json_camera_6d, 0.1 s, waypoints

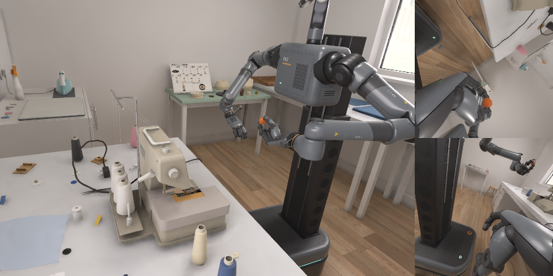R 198 -2 1564, 26 91 32, 23 27 -93, 33, tips 17 13 110, 27 80 112, 6 44 75, -13 40 66. L 216 -61 1018, -41 -81 43, 26 -55 -79, 6, tips 16 -31 123, 25 -62 124, 6 -45 64, -14 -43 56. Base. Camera 1312, 6 -92 -38
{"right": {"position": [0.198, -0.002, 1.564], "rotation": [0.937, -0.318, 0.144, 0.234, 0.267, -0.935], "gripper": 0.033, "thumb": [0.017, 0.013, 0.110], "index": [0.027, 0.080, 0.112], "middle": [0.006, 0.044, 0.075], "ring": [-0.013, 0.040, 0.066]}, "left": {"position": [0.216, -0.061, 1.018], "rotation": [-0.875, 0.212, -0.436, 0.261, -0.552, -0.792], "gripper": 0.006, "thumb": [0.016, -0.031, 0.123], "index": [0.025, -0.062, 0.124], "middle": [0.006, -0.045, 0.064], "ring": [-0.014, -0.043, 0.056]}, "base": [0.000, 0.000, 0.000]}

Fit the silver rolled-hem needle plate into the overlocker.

{"right": {"position": [0.232, 0.018, 1.687], "rotation": [0.965, -0.201, 0.166, 0.224, 0.316, -0.922], "gripper": 0.032, "thumb": [0.017, 0.012, 0.110], "index": [0.026, 0.080, 0.112], "middle": [0.006, 0.044, 0.075], "ring": [-0.013, 0.040, 0.067]}, "left": {"position": [0.217, -0.061, 1.018], "rotation": [-0.874, 0.215, -0.435, 0.259, -0.552, -0.793], "gripper": 0.000, "thumb": [0.020, -0.043, 0.120], "index": [0.024, -0.050, 0.120], "middle": [0.006, -0.045, 0.064], "ring": [-0.014, -0.043, 0.056]}, "base": [0.000, 0.000, 0.000]}
